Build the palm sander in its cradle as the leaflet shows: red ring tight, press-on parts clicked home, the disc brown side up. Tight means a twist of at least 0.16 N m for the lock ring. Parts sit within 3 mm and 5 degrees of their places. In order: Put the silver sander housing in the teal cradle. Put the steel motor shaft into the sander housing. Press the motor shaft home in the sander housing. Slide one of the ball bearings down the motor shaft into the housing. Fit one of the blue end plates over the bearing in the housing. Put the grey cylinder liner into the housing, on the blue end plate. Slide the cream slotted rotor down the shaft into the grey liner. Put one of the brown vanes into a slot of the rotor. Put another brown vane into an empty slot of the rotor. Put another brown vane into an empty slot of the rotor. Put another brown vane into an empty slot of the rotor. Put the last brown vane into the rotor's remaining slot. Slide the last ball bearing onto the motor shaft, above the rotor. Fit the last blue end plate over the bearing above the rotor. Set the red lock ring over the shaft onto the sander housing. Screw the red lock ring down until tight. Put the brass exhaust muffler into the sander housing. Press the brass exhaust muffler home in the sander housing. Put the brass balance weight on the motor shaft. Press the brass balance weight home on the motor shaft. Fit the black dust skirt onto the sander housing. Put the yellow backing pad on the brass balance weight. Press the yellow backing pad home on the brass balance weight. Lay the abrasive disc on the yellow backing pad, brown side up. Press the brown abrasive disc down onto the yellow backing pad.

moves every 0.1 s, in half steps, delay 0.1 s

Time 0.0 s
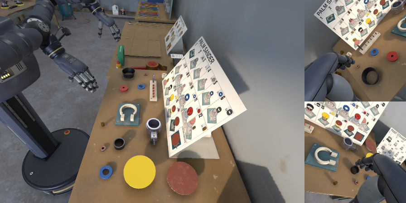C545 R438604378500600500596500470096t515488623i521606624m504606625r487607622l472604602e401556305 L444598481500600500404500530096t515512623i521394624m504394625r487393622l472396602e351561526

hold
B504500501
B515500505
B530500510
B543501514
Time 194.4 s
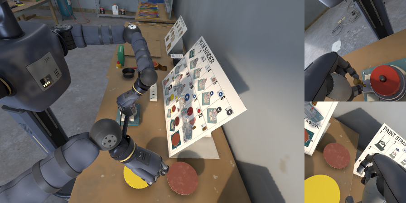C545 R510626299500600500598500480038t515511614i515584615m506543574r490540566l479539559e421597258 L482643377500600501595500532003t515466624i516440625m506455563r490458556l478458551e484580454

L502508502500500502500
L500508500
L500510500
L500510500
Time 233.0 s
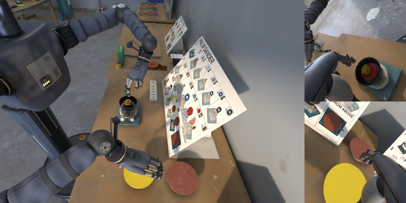C545 R503647310503600500600497497096t515475615i521621613m504622614r488624610l471620590e416606258 L495621404502600499542500591096t515512623i524394624m507393625r490460565l479461559e465565491

R500500500t500495498i500501500m500501500 L586444581500448502500e464488536
Rt500496498i500502499 L586444579500448502500e470488527
Rt500495497i500501500 L584442579500448502500e475488520
L584442579502448500500e482488513
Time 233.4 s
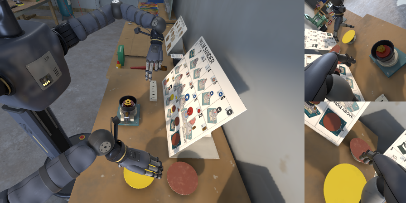C545 R503647310503600500600497497096t515471613i521623612m504623614r488624610l471620590e415606258 L516607424501600499499501600096t515512623i524395624m507393625r490460566l479461559e458562497

L584442581502448500500e487484506
L584442579502448500500e495478497
L579448574502452500500e503480491
L571456563502456500500e506482487
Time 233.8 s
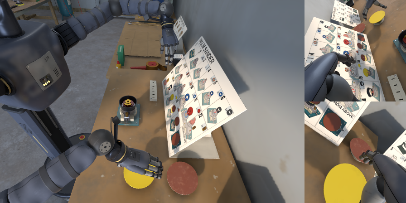C545 R503647310503600500600497497096t515470612i521623613m504623614r488624610l471620590e415606258 L534595441500600499463501593096t515512623i524395624m507393625r490460566l479461559e456559497

Re500494498 L553478548502468500500e506488489
L528508524502484500500
R500500500500498500500 L510522509502494500500
hold
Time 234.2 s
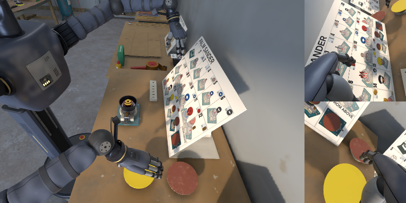C545 R503647310503600500600497498096t515470612i521623613m504623614r488624610l471620590e416605258 L539596446500600500452500588096t515512623i524395624m507393625r490460566l479461559e457558496

L500504500
L500500498
hold
hold
hold
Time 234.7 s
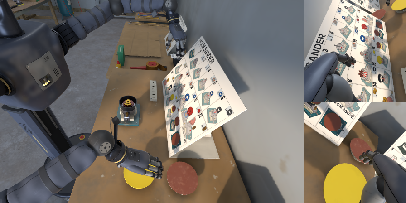C545 R503647310503600500600497498096t515470612i521623613m504623614r488624610l471620590e415605258 L539596446500600500452500588096t515512623i524395624m507393625r490460566l479461559e457558496

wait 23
R500502500
R498518500
R498534500
R498540500
R500534500
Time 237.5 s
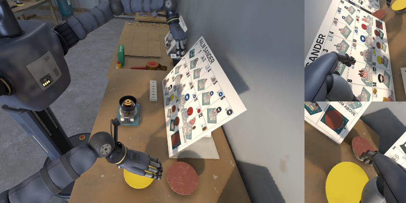C545 R503652310502600500600498498096t515470612i521623613m504623614r488624610l471620590e415608258 L539596446500600500452500588096t515512623i524395624m507393625r490460566l479461559e457558496

R500520500
hold
hold
hold
hold
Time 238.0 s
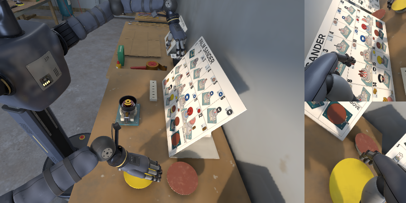C545 R503655310503600500600497498096t515470612i521623613m504623615r488624611l471620589e414609258 L539596446500600500452500588096t515512623i524395624m507393625r490460566l479461559e457558496

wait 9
Rm500499501r500499501l500501499
Rt500504503i500496504m500495504r500495504l501498503
Rr500494504
Ri500495504m500495504r500494504l501496504
Rt500503501i500492504m500495503r500494504l500495505
Rt500502501i500493504m500495503r500495503l500495504
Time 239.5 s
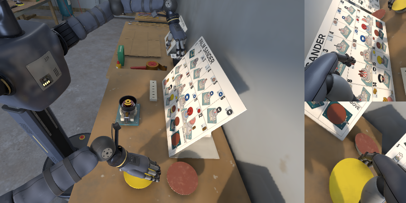C545 R503655310503600500600497498096t515474615i521617618m504617619r488617616l472615594e414609258 L539596446500600500452500588096t515512623i524395624m507393625r490460566l479461559e457558496

Rt500502501i500494503m500494503r500495503l500495504
Ri500501499m500495503r500495503l500495503
Rt500498499m500495503r500496503l500495504
Rt500501501i500499501m500501500r500496503l500496503
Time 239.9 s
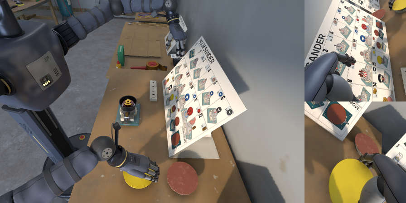C545 R503655310503600500600497498096t515475616i521615618m504611623r488611620l472608600e414609258 L539596446500600500452500588096t515512623i524395624m507393625r490460566l479461559e457558496

Rt500506502i500496502m500500499
Rt500511505i500494503m500500499
Rt500511504i500494502m500497500r500497501
R500490500t499508503r500496501
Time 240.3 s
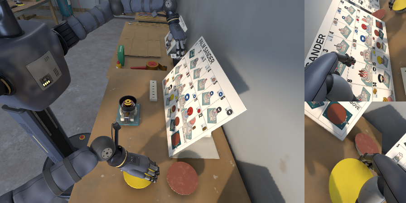C545 R503655310503600500600497498096t516479618i521614619m504612622r487610621l472606601e414609258 L539596446500600500452500588096t515512623i524395624m507393625r490460566l479461559e457558496

R500472500t498506502i500493503m500496501r500495501
R497454517
R489444542500498500500t497505501
R480448576500496500500
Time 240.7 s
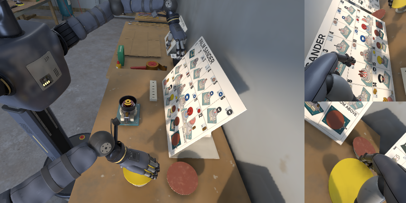C545 R501646316503600500600497499096t516480618i521614619m504612622r487610620l472606601e417607259 L539596446500600500452500588096t515512623i524395624m507393625r490460566l479461559e457558496

R475458604500494500500e554498532
R471466618500492500500e566502546
R470468623500492500500t497505501r501495501e572504555
R468468623500492502500e576504566
